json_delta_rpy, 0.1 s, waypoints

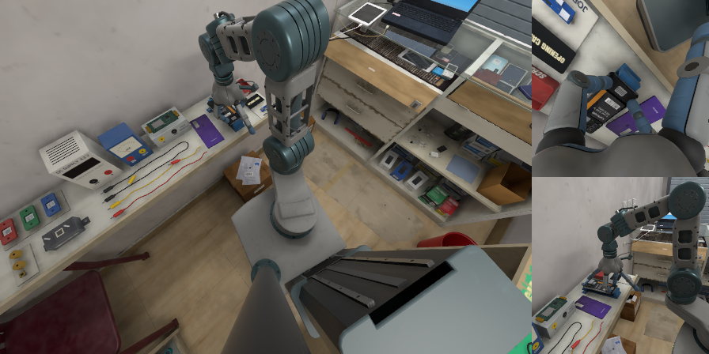R 512 24 894, 0 0 -100, -26 97 0, 42, tips 0 -31 157, 124 0 138, 0 31 157, -124 0 138. Base. Camera -8 137 1453, 36 -18 -92, -45 -89 0

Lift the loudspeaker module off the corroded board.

{"arm": {"position": {"x": -0.5, "y": 0.0, "z": 0.0}, "rotation": {"roll": -0.2, "pitch": 0.2, "yaw": -0.6}, "grip": 0.14, "thumb": {"thumb_x": 0.0, "thumb_y": 33.1, "thumb_z": -18.7}, "index": {"index_x": -7.0, "index_y": 0.0, "index_z": 6.0}, "middle": {"middle_x": 0.0, "middle_y": -46.2, "middle_z": -31.7}, "ring": {"ring_x": 7.0, "ring_y": 0.0, "ring_z": 6.0}}, "base": {"forward": 0.4, "left": 0.0, "turn_left": 0.0}}
